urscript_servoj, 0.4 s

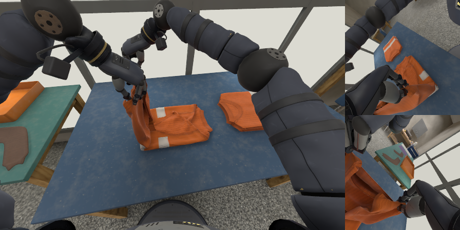R joints 101 0 -82 51 119 -63 -55, 609 155 1078, 23 18 -96, -17 98 14, 0, tips 13 38 125, 23 47 125, 6 50 125, -10 43 56, -22 41 51. L joints 93 48 -60 119 103 -87 -10, 419 123 1078, 15 16 -98, -16 98 14, 0, tips 15 -39 124, 25 -52 126, 7 -54 126, -10 -43 56, -22 -42 51. Torso joints 616. Base. Head 0 48. Camera 129 0 1326, 67 0 -74, 0 -100 0
servoj([1.7661, -0.0014, -1.4383, 0.8846, 2.0833, -1.0931, -0.9666]) # right
rq_move(255) # right
set_thumb([0.013, 0.038, 0.125]) # right
set_index([0.023, 0.047, 0.125]) # right
set_middle([0.006, 0.050, 0.125]) # right
set_ring([-0.010, 0.043, 0.056]) # right
set_little([-0.022, 0.041, 0.051]) # right
servoj([1.6260, 0.8298, -1.0477, 2.0711, 1.8019, -1.5156, -0.1670]) # left
rq_move(255) # left
set_thumb([0.015, -0.039, 0.124]) # left
set_index([0.025, -0.052, 0.126]) # left
set_middle([0.007, -0.054, 0.126]) # left
set_ring([-0.010, -0.043, 0.056]) # left
set_little([-0.022, -0.042, 0.051]) # left
set_torso([0.616])
set_base([0.000, 0.000, 0.0000])
set_head([-0.0015, 0.8390])

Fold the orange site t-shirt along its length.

servoj([1.6795, 0.1922, -1.3860, 1.0447, 2.0898, -1.0761, -1.0175]) # right
set_thumb([0.020, 0.075, 0.107]) # right
set_index([0.018, 0.032, 0.117]) # right
set_middle([0.004, 0.034, 0.115]) # right
set_little([-0.021, 0.041, 0.052]) # right
servoj([1.6537, 0.6111, -1.1442, 2.0020, 1.6813, -1.5262, -0.0508]) # left
set_thumb([0.020, -0.072, 0.108]) # left
set_index([0.019, -0.033, 0.118]) # left
set_middle([0.005, -0.035, 0.115]) # left
set_ring([-0.011, -0.043, 0.056]) # left
set_little([-0.022, -0.041, 0.051]) # left
set_base([0.000, 0.000, -0.0003])
